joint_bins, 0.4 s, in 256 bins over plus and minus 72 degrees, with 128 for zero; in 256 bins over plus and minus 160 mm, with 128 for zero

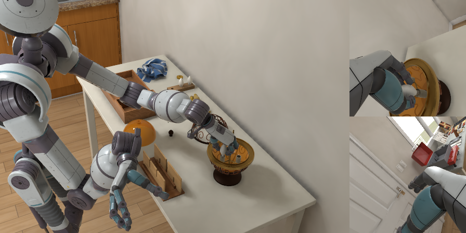R joints 30 -1 22 133 -63 -81 101, 490 -589 478, 69 -68 -25, -70 -72 0, 119, tips 21 -14 152, 30 130 154, 6 130 155. L joints 56 14 -48 88 11 -84 18, 794 9 188, 12 34 -93, -94 34 0, 25, tips 22 -35 153, 33 -81 154, 9 -80 154. Torso joints 562. Base. Camera 557 -1369 1379, 1 80 -59, 100 1 2

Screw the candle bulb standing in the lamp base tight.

128 128 128 128 128 128 128 255 128 128 128 128 128 128 128 128 128 131 142 126 128 181 158 62 18 128 125 128 128 130 127 127 130 127 128 128 128 128
